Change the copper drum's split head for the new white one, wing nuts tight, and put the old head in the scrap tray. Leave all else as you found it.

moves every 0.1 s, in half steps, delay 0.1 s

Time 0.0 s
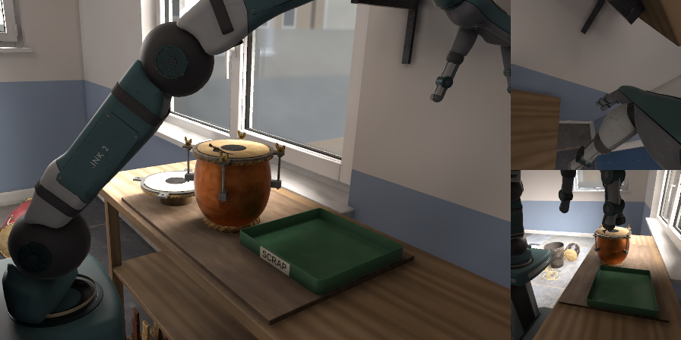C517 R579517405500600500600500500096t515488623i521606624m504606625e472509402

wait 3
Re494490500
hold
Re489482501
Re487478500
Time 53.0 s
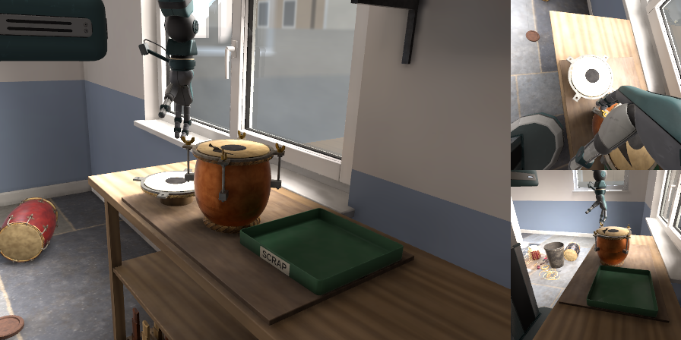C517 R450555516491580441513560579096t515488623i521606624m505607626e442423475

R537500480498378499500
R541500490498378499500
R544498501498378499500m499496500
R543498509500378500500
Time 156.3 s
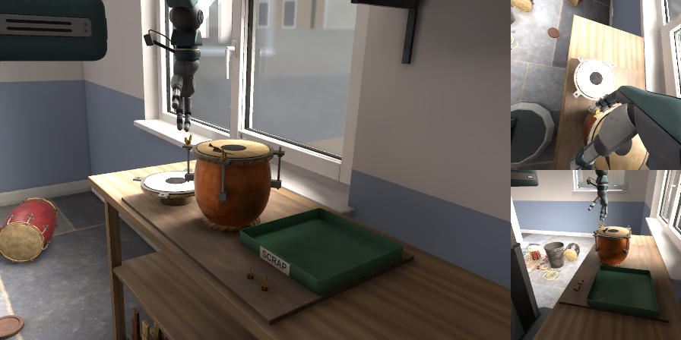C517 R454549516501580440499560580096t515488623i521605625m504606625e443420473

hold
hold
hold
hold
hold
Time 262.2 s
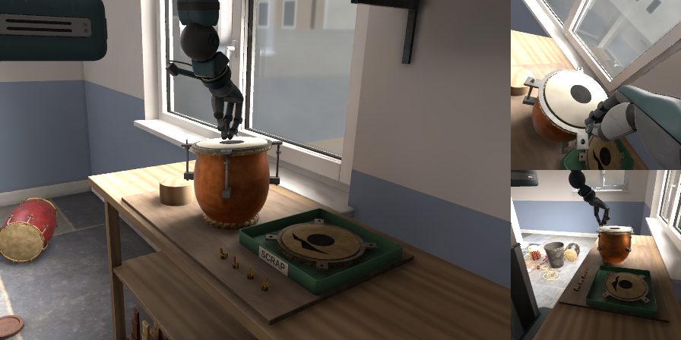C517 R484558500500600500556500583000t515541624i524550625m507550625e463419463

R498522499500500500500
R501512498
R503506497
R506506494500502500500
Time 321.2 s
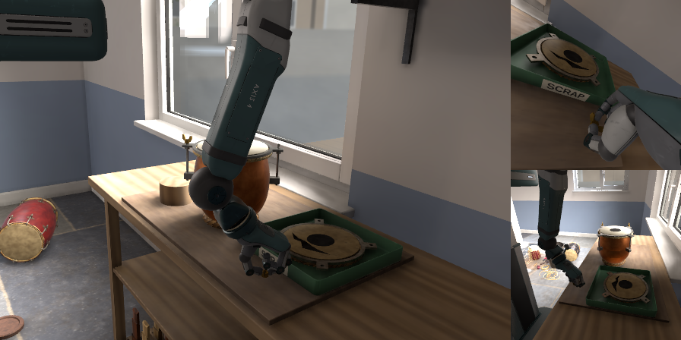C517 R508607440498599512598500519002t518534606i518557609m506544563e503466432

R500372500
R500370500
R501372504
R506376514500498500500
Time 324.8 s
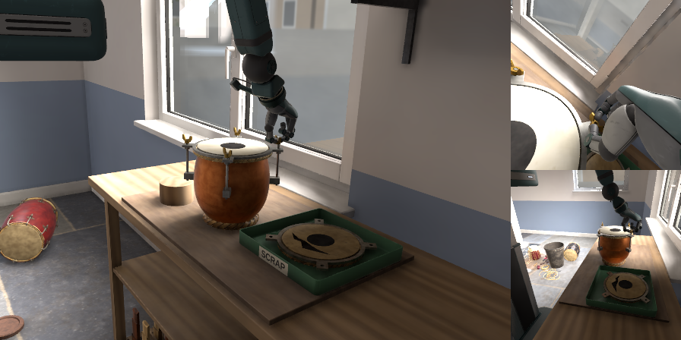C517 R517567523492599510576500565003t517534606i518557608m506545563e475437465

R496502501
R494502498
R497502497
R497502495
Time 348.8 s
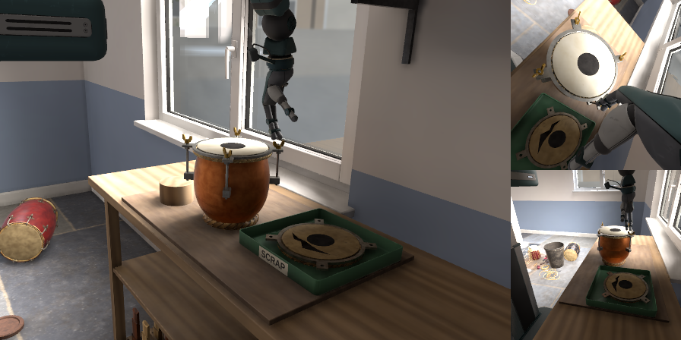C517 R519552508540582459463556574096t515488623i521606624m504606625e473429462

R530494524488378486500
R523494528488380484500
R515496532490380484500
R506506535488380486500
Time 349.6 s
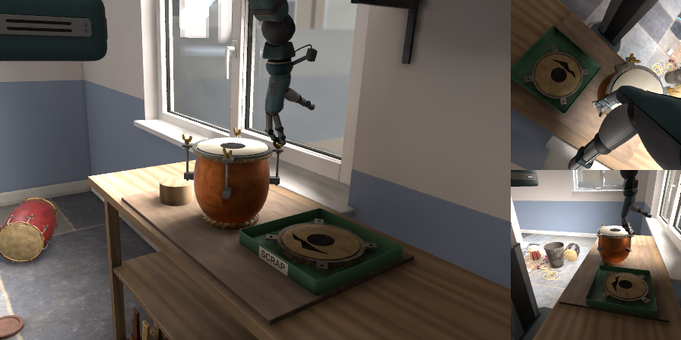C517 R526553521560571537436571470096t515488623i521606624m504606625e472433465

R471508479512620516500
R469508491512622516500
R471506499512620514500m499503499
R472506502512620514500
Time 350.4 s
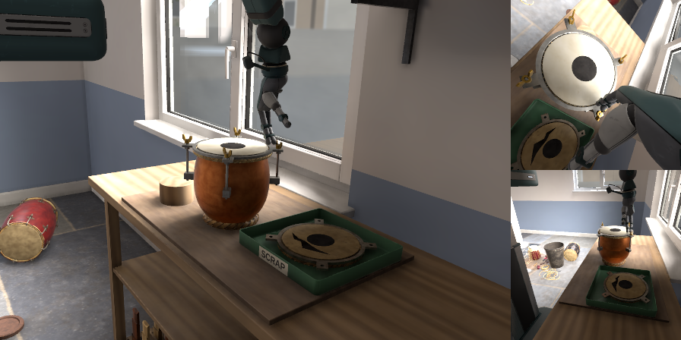C517 R513557514521585451487552585096t515488623i521606624m505606625e472435466

R484500518512622514500m497503500
R490500520512622514500
R494500521512620514500
R497498522512620514500
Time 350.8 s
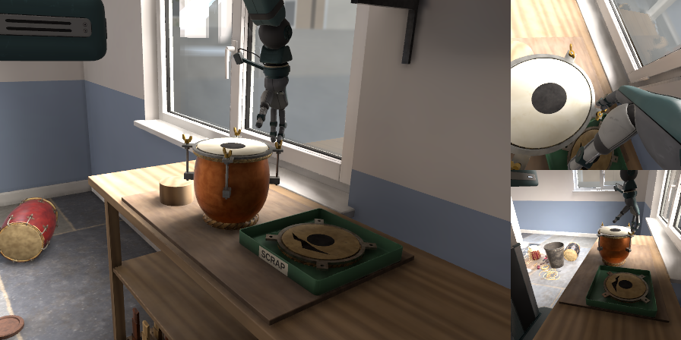C517 R509557518476588459547547575096t515488623i521606624m504608625e472435466

R502496521512622516500
R509496519512622516500m498500500
R511496518512620516500
R514496515512620516500m499498500
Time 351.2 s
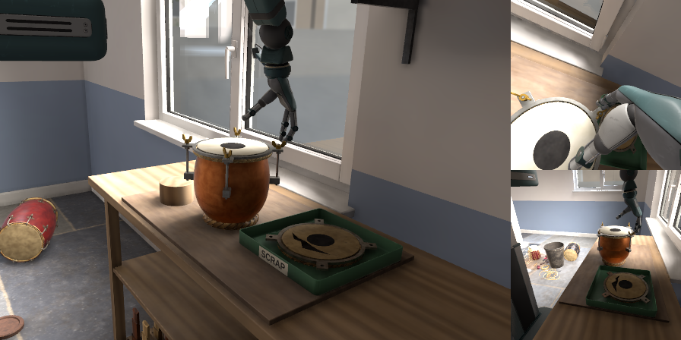C517 R508556525448585509585551509096t515488623i521606624m504609625e472434465

R517496512512622516500
R519496506512622516500m499497501
R520496502512622516500
R520496498512620516500m498497501
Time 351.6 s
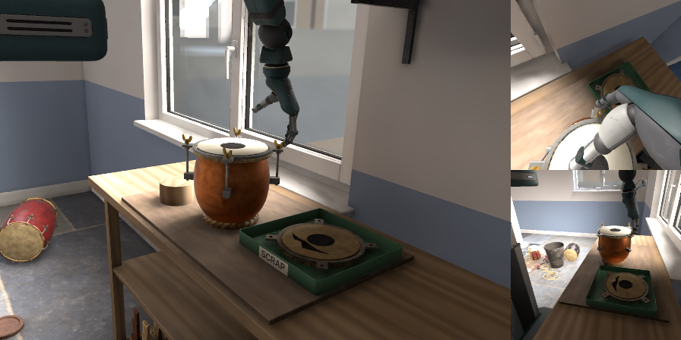C517 R512555529464578551564561453096t515488623i521606624m504608625e472433465

R518496495512620516500
R517498493512622516500m498497500
R513498491510614516500
R508500494505572510500
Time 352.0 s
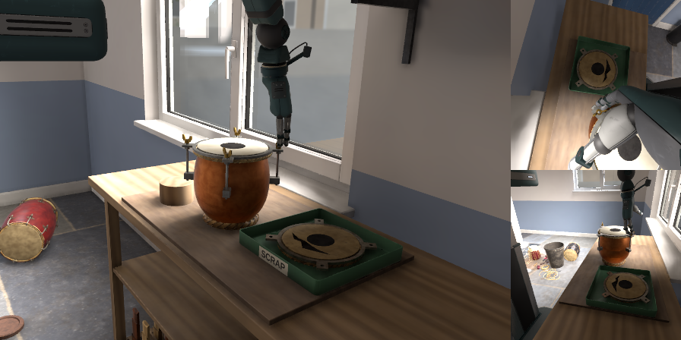C517 R519554528518570569492571430096t515488623i521606624m504607625e471432465

R502500499503528503500
hold
R497498503500500500500m498497501
hold
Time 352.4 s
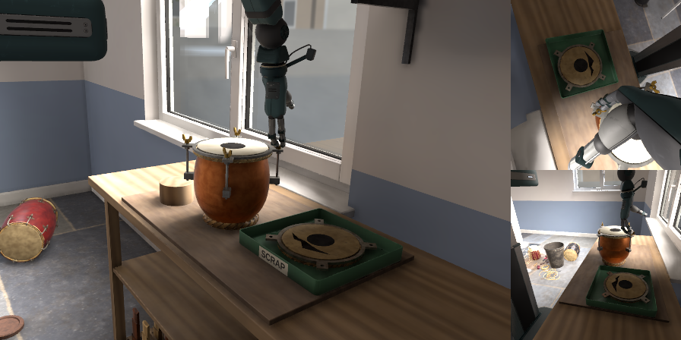C517 R521554527531570565475572435096t515488623i521606624m504607625e471432465

hold
Rm499497500
hold
R498498506500492500500
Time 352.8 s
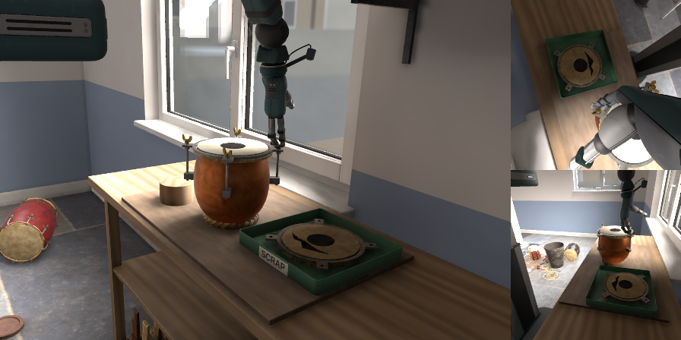C517 R521554527530570565475571435096t515488623i521606624m504606625e471432465

R495492509495452494500
R491486514491408489500
R488484517490386486500
R484486518490382484500m501501500
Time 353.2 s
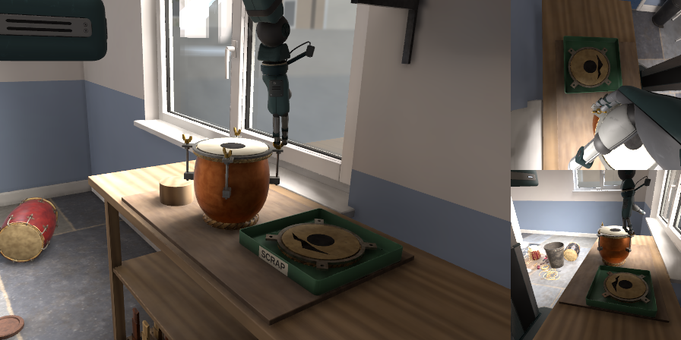C517 R518552529504572569510569428096t515488623i521606624m503604625e472432465

R478490516490382484500m501502500
R469494511488382486500
R463500505488382486500
R459504496490382484500
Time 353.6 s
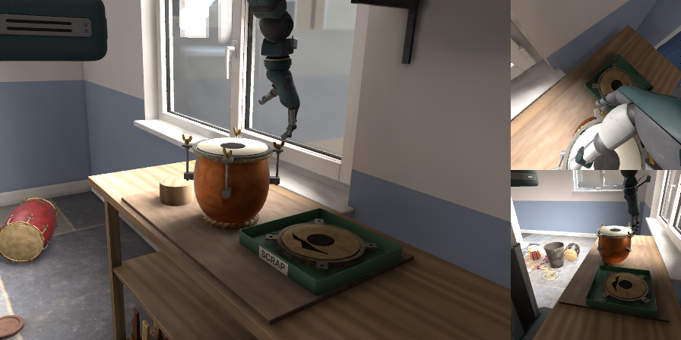C517 R513551531464578551564561452096t515488623i521606624m504606625e471432465

R462506482490382484500
R465504472490382486500
R479504466488380486500
R496506465488380484500
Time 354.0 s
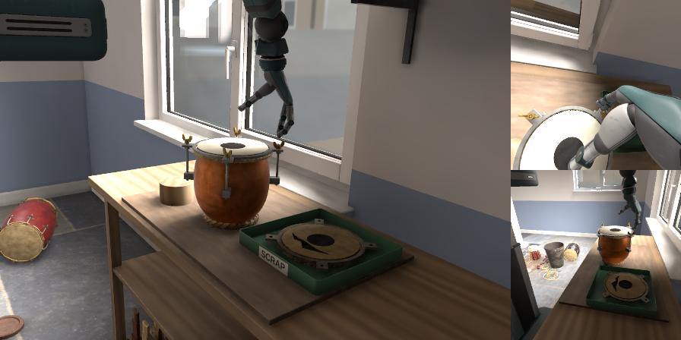C517 R504552525449586497583550524096t515488623i521606624m504606625e470431466

R510514468488382484500
R515522471490398486500
R512522493497476497500
R505516516506562508500
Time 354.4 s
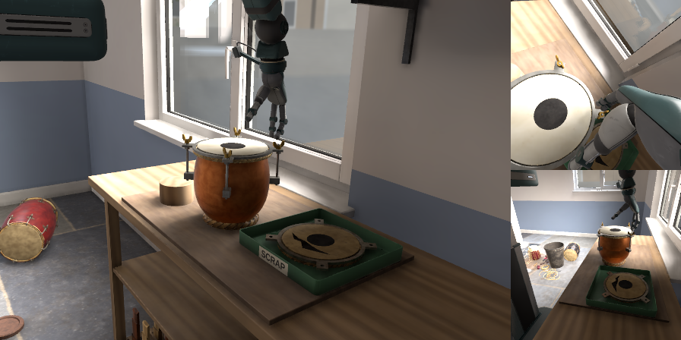C517 R506555518473588462552547571096t515488623i521606624m504606625e471432466

R505508525510608514500
R509500524510616514500
R514496517510618514500
R517496512512618514500m499501500
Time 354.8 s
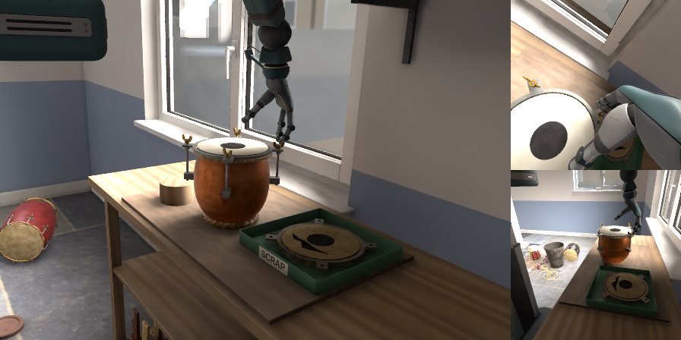C517 R507557524451587491581549533096t515488623i521606624m505606625e472435466

R520494510512618514500
R520494510512618516500
R521494506510616516500
R522496503510616516500m498501500
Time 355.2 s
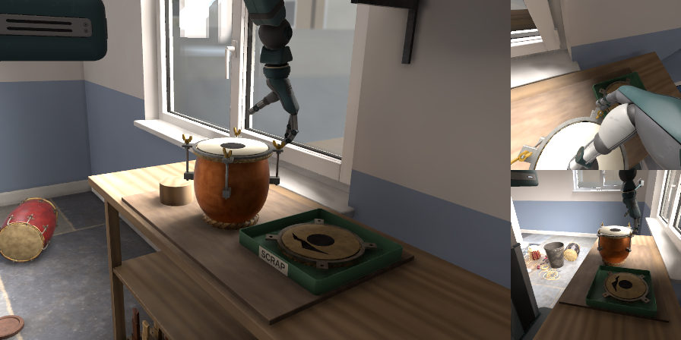C517 R511555529460579546570559460096t515488623i521606624m505606625e472433465

R522496496512618516500
R519496493510606514500m497501500
R507492496503542505500
R495484503497474497500
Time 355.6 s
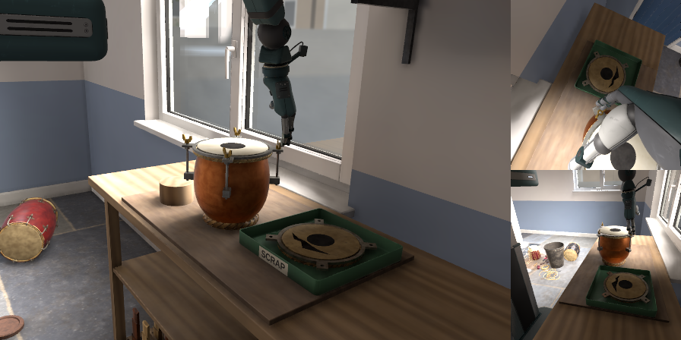C517 R517554530495572569523568430096t515488623i521606624m506606626e472433465

R488472505494446494500m497500499
R488466505494450494500
R493476502497470497500m501499500
hold
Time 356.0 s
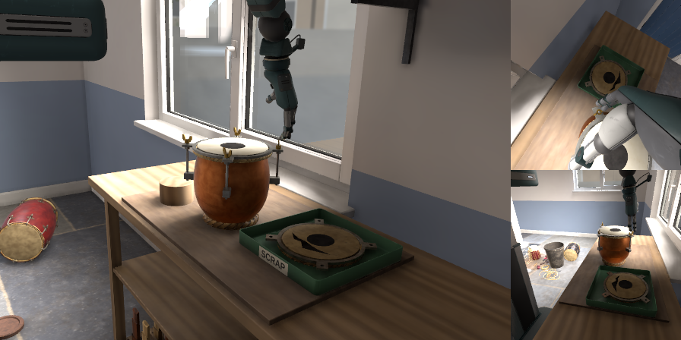C517 R515548530479575563544564438096t515488623i521606624m502607625e471429464

hold
hold
R472496508495454496500
R447494517490408493500
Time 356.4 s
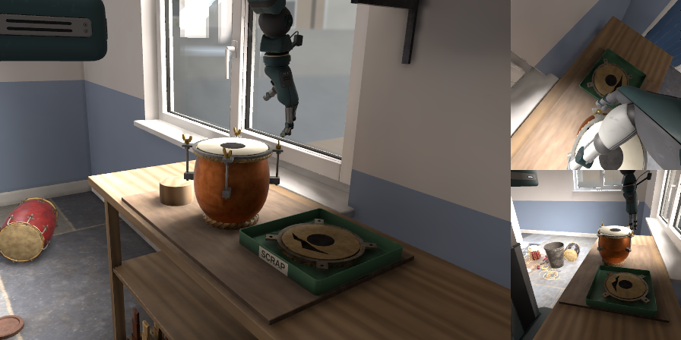C517 R514548530476576561547564439096t515488623i521606624m504606625e470429464

R438494519488388490500
R441494513488386490500
R445494508488384492500
R453494504490386493500
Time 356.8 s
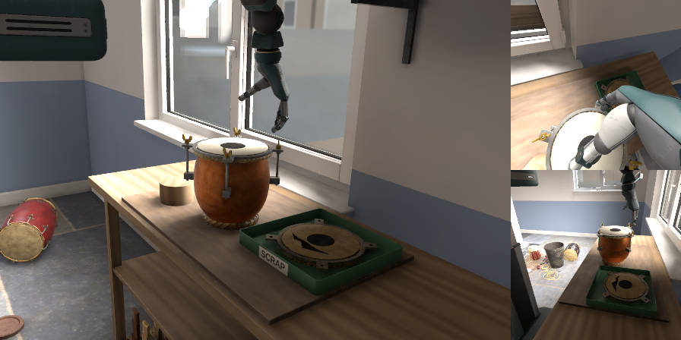C517 R502547532449581527580557482096t515488623i521606624m504606625e467429466

R460496502490386493500
R466496502490386493500
R472498504491386495500
R480498504491386495500
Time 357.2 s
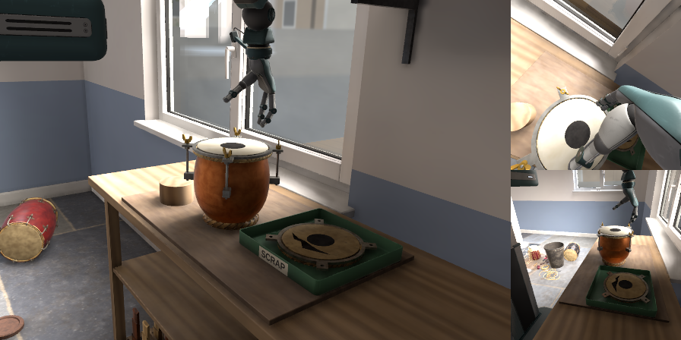C517 R493546531452585477572553544096t515488623i521606624m504606625e464430469

R487500509491386495500
R491502514493386496500
R495502522492386498500
R498502527492386498500
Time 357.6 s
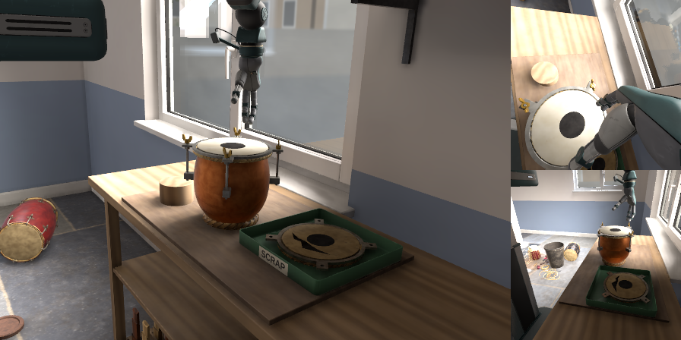C517 R492546531489583445519556581096t515488623i521606624m504606625e461435473

R500504534494386498500
R500506540496384499500
R498506547496384501500
R495506549496392501500
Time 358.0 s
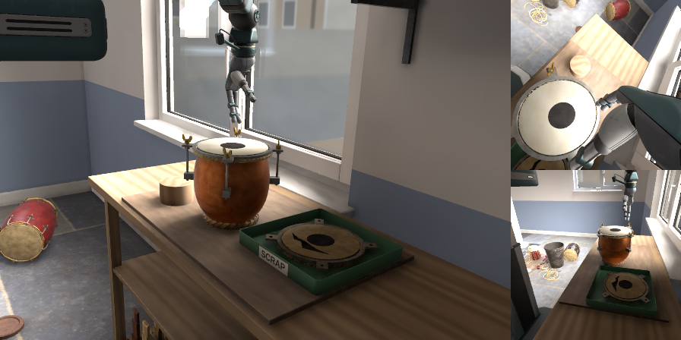C517 R493547540541580457447560561096t515488623i521606624m504606625e457446478

R496504532498432501500
R498502512500474500500
R502500501500496500500
hold
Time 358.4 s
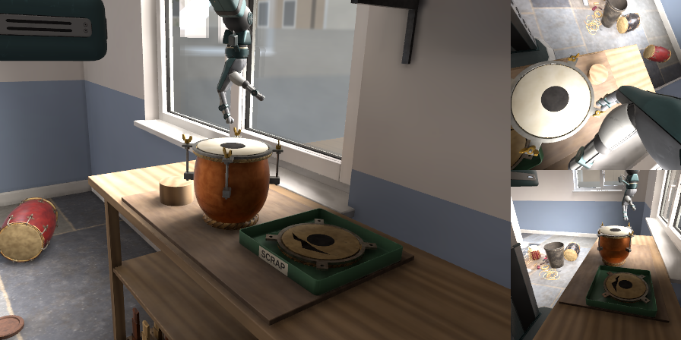C517 R493548547555580475427560533096t515488623i521606624m504606625e456450480

hold
R498518499500504500500
R499532498500508500500
R499532498
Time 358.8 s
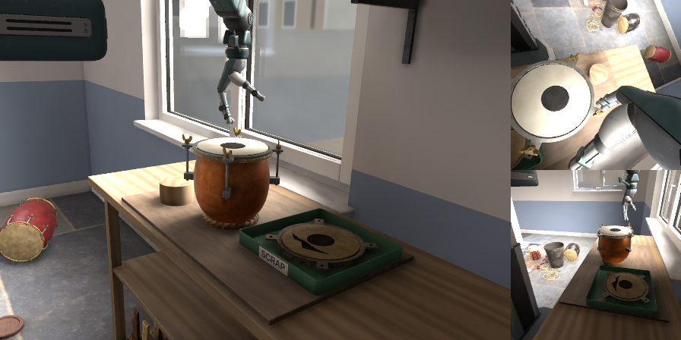C517 R493550546554580474428560535096t515488623i521606624m504606625e456453480

R498522499500510500500
R487512500500548500500
R477504501500594500500
R475500505500616500500
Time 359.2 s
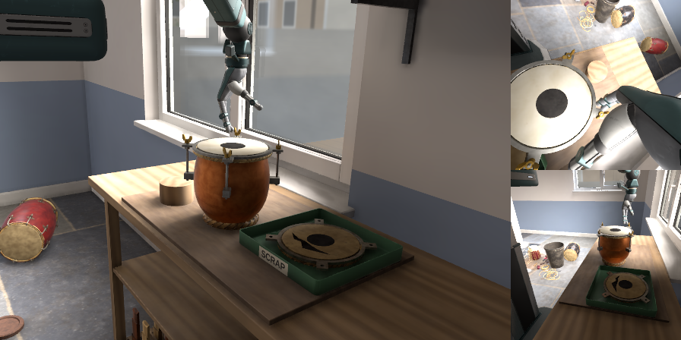C517 R492554546549580465434560545096t515488623i521606624m504606625e456456481

R480500511500620500500
R486500512500620500500
R490500514501620498500
R489500515502622499500
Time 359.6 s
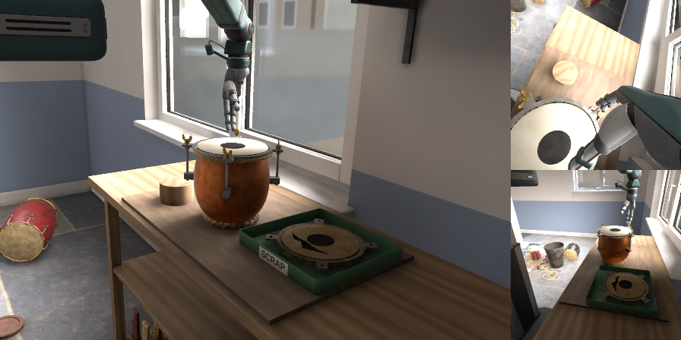C517 R485554547507579440491561579096t515488623i521606624m505606625e456460481

R489500515501622498500
R490500518500622500500
R494500519500622500500m498499500
R500500521500622500500
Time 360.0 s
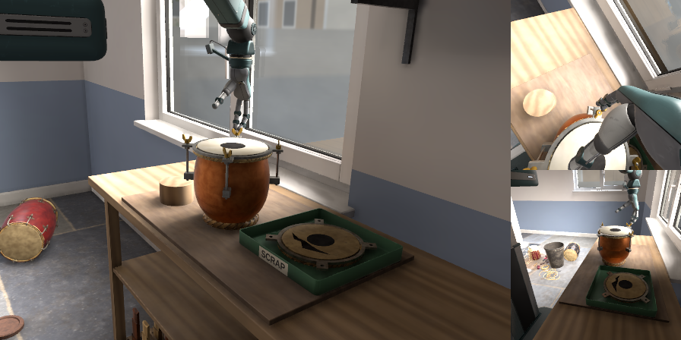C517 R481554551458580456555560558096t515488623i521606624m505607625e457459480

R503500518500622500500
R507500517500622500500m497498500
R510500516500622500500
R515500513500622500500m497498501
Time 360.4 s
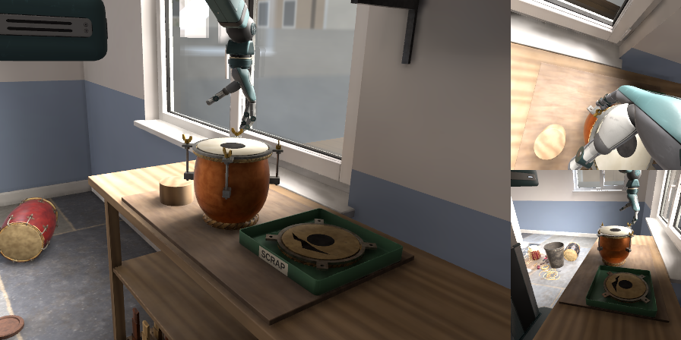C517 R482554558441580511579560486096t515488623i521606624m505607625e457455480

R516500509500622500500
R517500505499622502500m498497501
R518500501498622501500
R518500495498622501500
